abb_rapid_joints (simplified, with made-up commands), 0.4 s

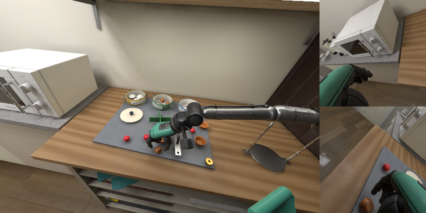R joints 108 74 -114 130 84 -40 -2, 403 -150 41, 0 0 -100, 54 84 0, 28, tips 15 17 124, 15 77 125, 6 44 74, -10 40 66, -21 39 59. L joints 100 84 -53 124 84 -98 46, 418 331 313, 0 0 -100, -98 -17 0, 96, tips 15 12 123, 21 -106 124, 4 -106 125, -13 -107 122, -28 -104 102. Torso joints 223. Base. Camera 151 -34 458, 74 -32 -59, -36 -93 6
T_ROB_R: MoveAbsJ [107.8,74.4,-114.0,130.2,83.6,-39.8,-2.2], v10, fine, tool0;
T_ROB_R: g_MoveTo 28.4;
T_ROB_R: Set_thumb [14.9,16.9,124.4];
T_ROB_R: Set_index [15.0,77.1,125.2];
T_ROB_R: Set_middle [6.2,43.5,74.3];
T_ROB_R: Set_ring [-9.6,40.1,66.1];
T_ROB_R: Set_little [-21.1,39.2,59.4];
T_ROB_L: MoveAbsJ [99.9,84.2,-52.6,124.2,83.7,-97.6,46.2], v10, fine, tool0;
T_ROB_L: g_MoveTo 96.0;
T_ROB_L: Set_thumb [15.1,12.0,123.1];
T_ROB_L: Set_index [21.1,-105.7,124.2];
T_ROB_L: Set_middle [4.0,-106.2,125.3];
T_ROB_L: Set_ring [-12.5,-106.9,121.6];
T_ROB_L: Set_little [-28.1,-104.5,102.2];
Set_torso [223.1];
Set_base [0.0,0.0,0.0];

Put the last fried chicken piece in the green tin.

T_ROB_R: MoveAbsJ [106.2,74.0,-114.7,129.7,81.2,-38.2,-1.0], v40, fine, tool0;
T_ROB_R: g_MoveTo 28.7;
T_ROB_R: Set_thumb [15.0,16.5,124.4];
T_ROB_R: Set_index [15.0,77.3,125.2];
T_ROB_R: Set_middle [6.0,43.3,74.3];
T_ROB_R: Set_little [-20.9,39.1,59.3];
Set_base [0.1,0.1,0.0];
